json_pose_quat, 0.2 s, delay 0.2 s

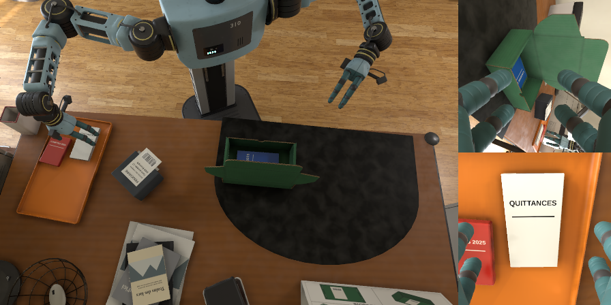R 192 -578 77, 0 0 -100, 51 86 0, 106, tips 19 -61 131, 19 61 131, -19 61 131, -19 -61 131. L 436 260 191, 53 -76 -38, 22 -31 93, 39, tips 19 28 131, 19 -28 131, -19 -28 131, -19 28 131. Base. Camera 752 -207 980, -33 10 -94, 35 94 -2
{"right": {"position": [0.192, -0.578, 0.077], "rotation": [0.000, -0.264, -0.965, -0.001], "gripper": 0.106, "thumb": [0.019, -0.061, 0.131], "index": [0.019, 0.061, 0.131], "middle": [-0.019, 0.061, 0.131], "ring": [-0.019, -0.061, 0.131]}, "left": {"position": [0.436, 0.260, 0.191], "rotation": [0.532, 0.791, 0.251, 0.168], "gripper": 0.039, "thumb": [0.019, 0.028, 0.131], "index": [0.019, -0.028, 0.131], "middle": [-0.019, -0.028, 0.131], "ring": [-0.019, 0.028, 0.131]}, "base": [0.000, 0.000, 0.000]}

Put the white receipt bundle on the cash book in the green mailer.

{"right": {"position": [0.193, -0.578, 0.062], "gripper": 0.085, "thumb": [0.019, -0.052, 0.131], "index": [0.019, 0.052, 0.131], "middle": [-0.019, 0.051, 0.131], "ring": [-0.019, -0.052, 0.131]}, "left": {"position": [0.435, 0.260, 0.191], "rotation": [0.533, 0.791, 0.251, 0.167]}}
